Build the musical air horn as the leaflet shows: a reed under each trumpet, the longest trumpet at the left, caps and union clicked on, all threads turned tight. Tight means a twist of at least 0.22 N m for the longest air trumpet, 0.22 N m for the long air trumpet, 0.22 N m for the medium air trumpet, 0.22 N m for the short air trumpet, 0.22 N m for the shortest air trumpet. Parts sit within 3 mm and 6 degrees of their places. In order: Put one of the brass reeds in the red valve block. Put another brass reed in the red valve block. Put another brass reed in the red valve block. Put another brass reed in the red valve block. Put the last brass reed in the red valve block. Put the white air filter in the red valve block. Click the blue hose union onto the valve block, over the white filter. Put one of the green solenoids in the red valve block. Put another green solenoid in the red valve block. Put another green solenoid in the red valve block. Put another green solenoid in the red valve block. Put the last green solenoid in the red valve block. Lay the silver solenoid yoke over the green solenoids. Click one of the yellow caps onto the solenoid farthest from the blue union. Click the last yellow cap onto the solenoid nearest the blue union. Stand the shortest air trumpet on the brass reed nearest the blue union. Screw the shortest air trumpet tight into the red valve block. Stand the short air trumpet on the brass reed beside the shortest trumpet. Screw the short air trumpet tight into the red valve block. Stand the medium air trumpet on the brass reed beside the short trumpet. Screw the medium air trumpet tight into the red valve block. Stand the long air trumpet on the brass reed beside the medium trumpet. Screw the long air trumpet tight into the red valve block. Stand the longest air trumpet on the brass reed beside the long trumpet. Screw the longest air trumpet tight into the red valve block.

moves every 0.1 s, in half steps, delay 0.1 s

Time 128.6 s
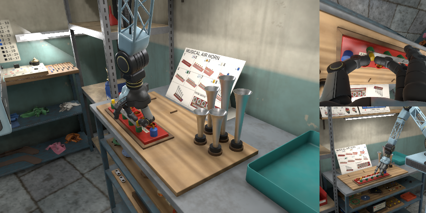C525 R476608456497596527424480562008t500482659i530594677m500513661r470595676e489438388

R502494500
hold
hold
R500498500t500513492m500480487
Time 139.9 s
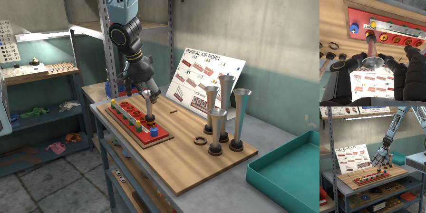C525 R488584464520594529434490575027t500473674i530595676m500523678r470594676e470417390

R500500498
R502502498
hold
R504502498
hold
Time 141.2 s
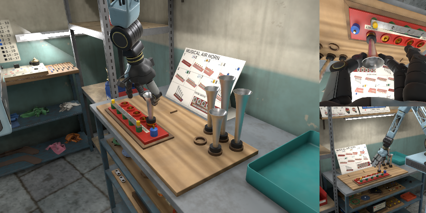C525 R489586463520594529434490575027t500473674i530595676m500523678r470594676e473419389

hold
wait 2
R500498498
hold
R500502498
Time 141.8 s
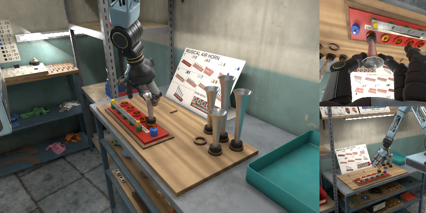C525 R489587463520594529434490575027t500473675i530595676m500523678r470594676e473420389

R500504500
R500504500
R500504500
hold
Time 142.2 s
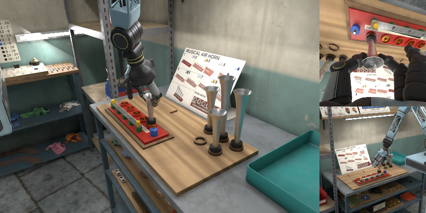C525 R489587463520594529434491575027t500473675i530595676m500523678r470594676e474420389

hold
hold
R496502500500500496500
R492504501499504492500
R494502502498528494500
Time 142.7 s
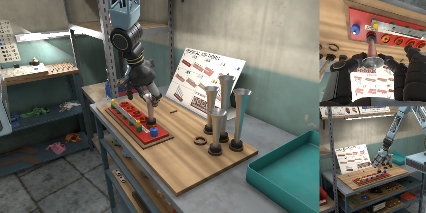C525 R488588463521593529434492575027t500473675i530595676m500523678r470594677e476422388

R496500502500556498500
R494500504500584498500
R496500506500602500500
R496500506498608500500
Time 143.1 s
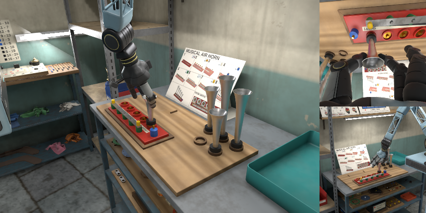C525 R488588463533593516475493597027t500473675i530595676m500523678r470594677e476425396

R498500506498610500500
R500500506498610500500e498532556
R501500508498610498500
R502500506498610500500e513540537
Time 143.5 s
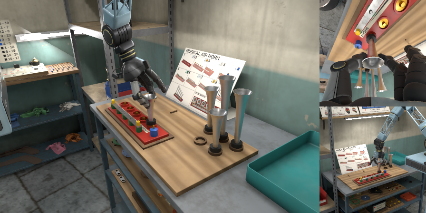C525 R488588464535593490544493589027t500473675i530595676m500523678r470594677e475429405

R502500506498610500500
R504500506498610500500e521538517
R504500504498610500500
R506500504500608500500e526530494
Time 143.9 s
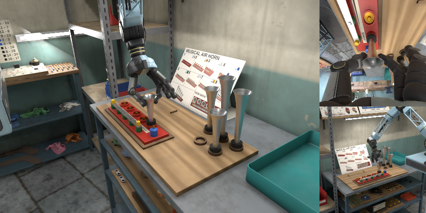C525 R489589464513593466598493520027t500473675i530595676m500523678r470594677e479439411

R506500502500608500500
R506500500500610500500e526518476
R506500500500610500500
R506500498502608502500e523502458
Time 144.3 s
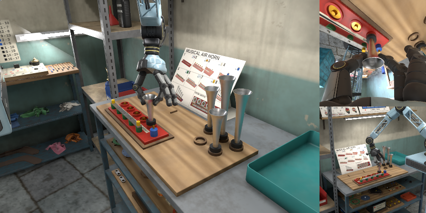C525 R489589464485593466581492442027t500473675i530595676m500523678r470594677e484442407

R506500496502608502500
R504500496500610500500e514484447
R502500494500610500500
R500500494502608500500
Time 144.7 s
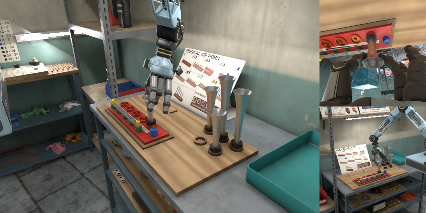C525 R490589464466593488514492401027t500473675i530595676m500523678r470594677e486439397

R500500494502604500500
R498500494500590500500e478460478
R498500496500568502500e470462502
R498500498502538500500
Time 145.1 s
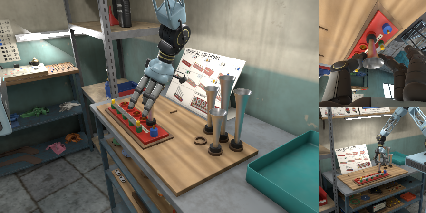C525 R490589463466593512451493413027t500473675i530595676m500523678r470594677e483432392

hold
hold
R500500500
Rt500510497m500478491
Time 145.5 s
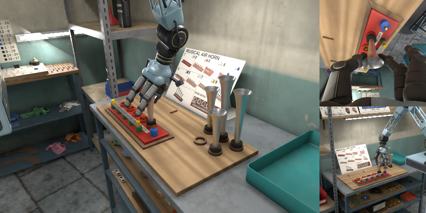C525 R490589463468593518437494422027t500473675i530595676m500523678r470594677e480429393

R500500500500498500500t500503499m500492498e495498510
R500500500500496500500t500499500m500500501e491498517
R500500500500494500500m500501500e491498515
Rt500499500e491498515
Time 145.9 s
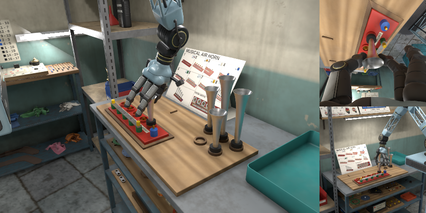C525 R490589463468593518438493421029t500472675i530595676m500524679r470594677e480429395

R500500500500496500500m500500499
R500500500500492498500t500497500m500503499e489498519
R500500502500466498500t500493500i500510495m500509499r500510495e488504533
R500498504500436496500t500488500i500519489m500512500r500519490
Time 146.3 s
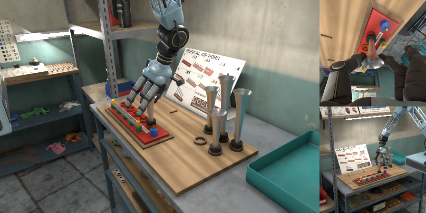C525 R490589463467593515444494417034t500470675i530595676m500526678r470595676e477429400

R502498506498412494500t500488500i500520488m500512500r500523486
R502498504499398490500t500492500i500518488m500507500e487516543
R498498504501392488500t500497500i500511492r500510492
R498496504505392486500i500508494r500508493
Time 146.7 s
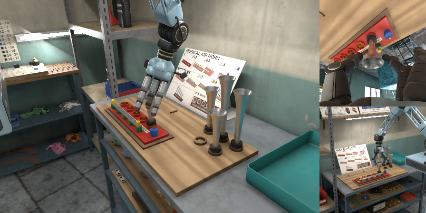C525 R490589463469595493507495400057t500458675i530619662m500539678r470618663e475431408

R496494504509392485500e473482520
R494494502513394485500
R496494498515394487500i500501499e483474489
R496494498517394491500
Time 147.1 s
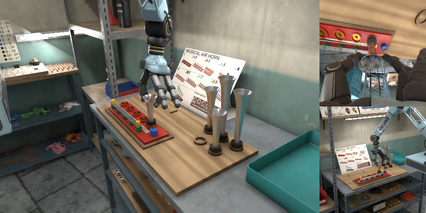C525 R490588464489598484575497434058t500458675i530624658m500539678r470624657e470427409

R498494498518394497500
R498496498518394501500
R498496500516398503500e528498446
R498496500512404503500
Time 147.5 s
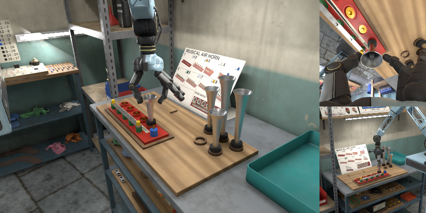C525 R490587464501600494600499508058t500458675i530625657m500539678r470624657e473425400

R500498498508406503500e542518443
R500498500506406506500
R500500500502406504500
R500500500500406502500
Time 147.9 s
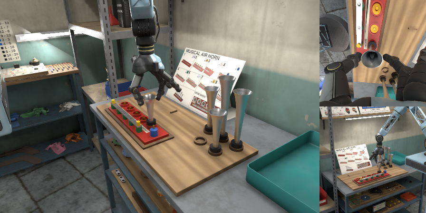C525 R489586464501600500570500571058t500458675i530625657m500539678r470624657e481429390

R496500502500406502500e539532463
R498500500500406502500
R500500498500406502500
R498500500500408500500e530532470
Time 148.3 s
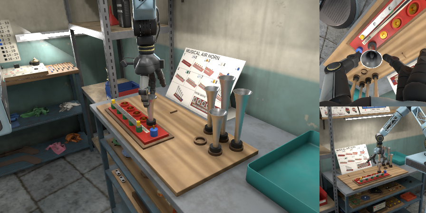C525 R489586464500600500516500599058t500458675i530625657m500539678r470624657e487434384

R496500502500412500500
R498500498500412500500
R498500498500410500500e526530474
R498500498500412500500
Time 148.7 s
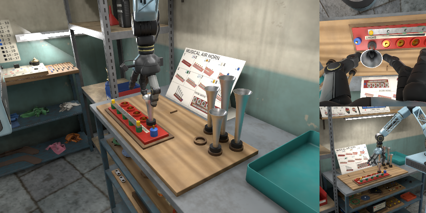C525 R489586464500600500443500582058t500458675i530625657m500539678r470624657e494441377

R500502498500414502500
R500502498500414500500e520532476
R500500500500414500500
R500500498500414500500
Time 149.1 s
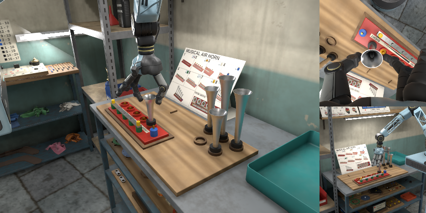C525 R488586464500600500408500538058t500458675i530625657m500539678r470624657e498446373

R500500498500414500500e519528481
R498500498500416500500
R500500498500416500500e517528481
R500500498500416500500
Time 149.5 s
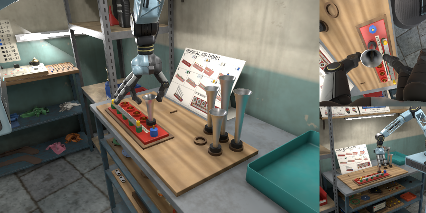C525 R488586464500600500403500475058t500458675i530625657m500539678r470624657e502452369

R500500498500418500500
R502500500500442500500e509520487
R500500500500474500500
hold
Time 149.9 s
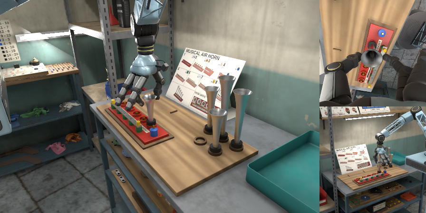C525 R488586463500600500432500426058t500458675i530625657m500539678r470624657e504458365

hold
R500500500500504500500
R500500500500506500500t500504500m500496500
Rm500495500
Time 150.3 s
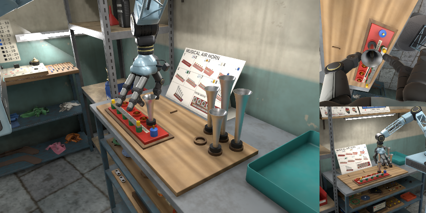C525 R488586463500600500432500427058t500458675i530625657m500539678r470624657e504458365

R500500500500504500500t500504500
R500500500t500504500m500495500
Rt500504500m500495500
R500500500500502500500t500504500
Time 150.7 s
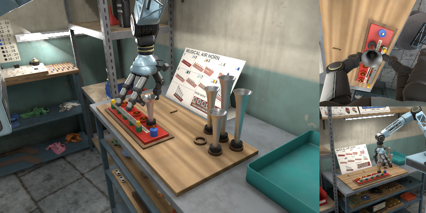C525 R488586463500600500430500428049t500462676i530625657m500534678r470624657e504457365

R500500500500506500500t500499500m500496500
R500500500500522500500m500496500
R498500500500544500500m500496500
R498498500500564500500m500496500e491482511
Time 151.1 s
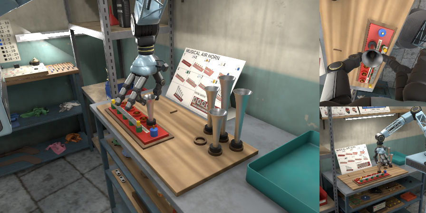C525 R488586463500600500422500437043t500462676i530625657m500529678r470624657e503456367

R498498502500578500500t500504500i500499501m500495499r500499501
R500500500500586500500t500510498i500494505m500489496r500494505e487476515
R500500502500586500500t500514497i500493506m500484494r500493506
R500500502500586500500t500512497i500493506r500492506e485474517
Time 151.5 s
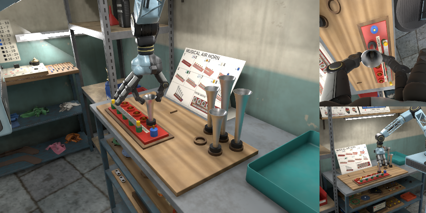C525 R488586464500600500400500490040t500463676i530622660m500527678r470621660e501451370

R500498502500586500500t500512497i500492506m500484495r500492506
R498498500500586500500i500492506r500492506e481470519
R498498502500586498500t500511498i500492506r500492505
R500498500500586498500i500492505r500492505e479472522
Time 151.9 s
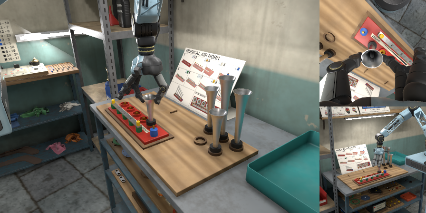C525 R489587464500600500415500552039t500465675i530612667m500527677r470612667e497444375

R500498502500588500500i500493504r500492505
R500498500500588500500i500496502r500492505
R500498500498590500500i500495503r500492504e474468528
R498498502498590500500i500494503m500483495r500493503
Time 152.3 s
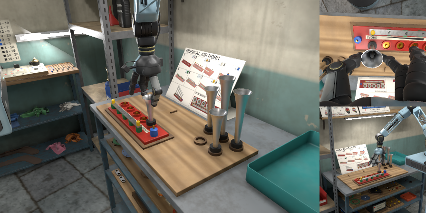C525 R489587464500600500464500593038t500465675i530605672m500527677r470602673e492438380

R500498500500590500500e472472528
R500498500500592498500r500496502
R500498500498592498500i500496501e470472530
R500498500498594500500
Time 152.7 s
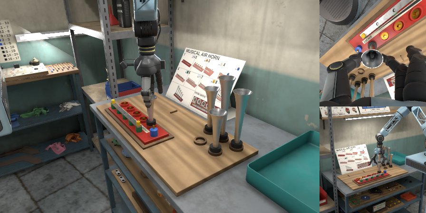C525 R489587464500600500523500597038t500465675i530599675m500527678r470596675e487433384

R500498500500598500500i500497501
R500498500500598500500e465472537
R500498500498598500500
R500498498498600500500e464478535
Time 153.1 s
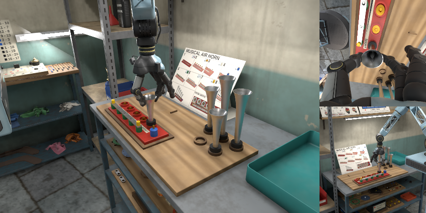C525 R489587464500600500586500551038t500465675i530595676m500527678r470594677e478426394

R500498498500602500500
R500498498500604500500
R500498498498604500500e461480537
R500498498498602500500
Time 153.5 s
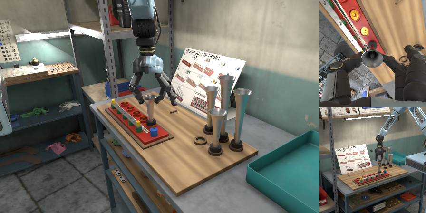C525 R489587464500600500597500477038t500465675i530595676m500527678r470594677e469422402

R498498498500602500500
R498498498500604500500e460486535
R498498498498604500500
R498498498498604500500e462490535
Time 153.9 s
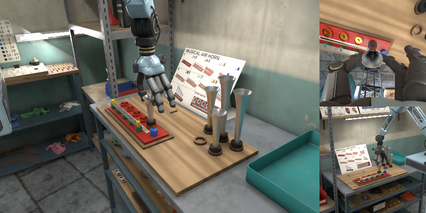C525 R489587463500600500553500416038t500465675i530595676m500527678r470594677e461419410

R498498498500602498500
R498498498500594498500
R498498498500578500500e453494543
R498498498500552500500e457496539
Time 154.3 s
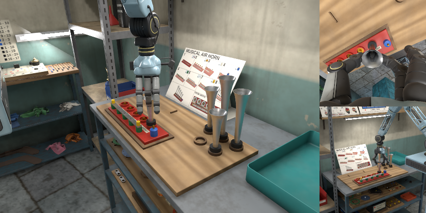C525 R489587463500600500484500401038t500465675i530595676m500527678r470594677e452418418

R498498498500524500500
hold
hold
hold
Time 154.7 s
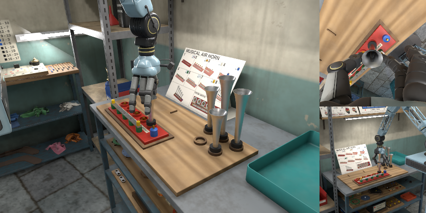C525 R489587463500600500467500406038t500465675i530595676m500527678r470594677e449418421

R498498498500496500500t500506499m500491497
R500498498500494500500t500501500m500499500e490498505
R498498498500494500500t500499500m500501500e487498509
R498498498500494498500e488498507
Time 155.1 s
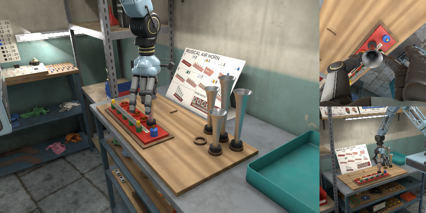C525 R489587463500600500468500405039t500465676i530595676m500527678r470594677e449418421

Rt500499500m500501500e494498502
R500498498500492500500
R500498498500466500500t500496500m500504500
R502500500500438500500t500492500i500514493m500511500r500515492
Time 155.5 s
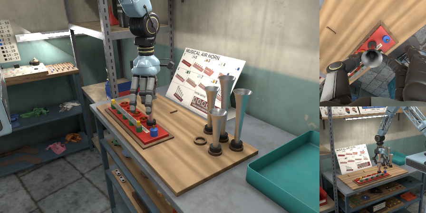C525 R489587463500600500475500403043t500463676i530595676m500529678r470594677e448417421

R502500500500414502500t500490500i500517491m500510500r500520489
R504500500500402502500t500495500i500517490r500523485
R502500500502398502500t500499500i500516489r500516489
R500500502502398500500t500503500i500513490r500511491e543504459
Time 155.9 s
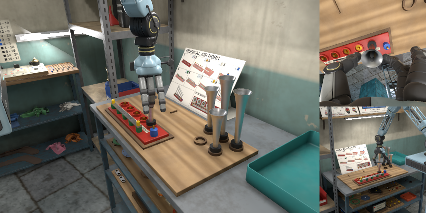C525 R489587463500600499539499408061t500455676i530612667m500539678r470615664e455418415

R502500502502398500500i500509493r500506495
R502500502500398502500t500503500r500502498
R500500500500398502500i500504496r500505496
R500498502502398502500i500502498
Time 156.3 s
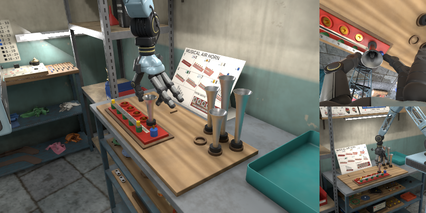C525 R489587464500600499592500461058t500457676i530623659m500539678r470621660e464420407

R500498502502398502500i500502498r500503497e543514459
R500500500500398500500i500503497
R500502502500398500500e541520461
R498500502500398502500
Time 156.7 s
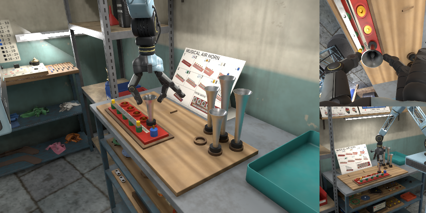C525 R489586464500600500596500527058t500458676i530622659m500539678r470625657e470422402

R500500500500398502500
R500500500500398500500e541524461
R498500502500400500500
R498500500500402502500
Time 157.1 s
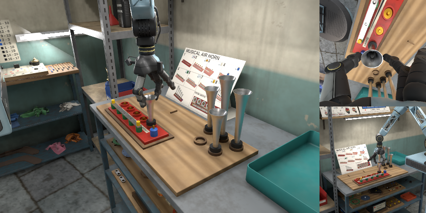C525 R489586464501600500542500591058t500458676i530622659m500539678r470625657e481428391

R498500500500404502500
R498500500500406500500e534530465
R498500500500408500500
R500500498500408502500
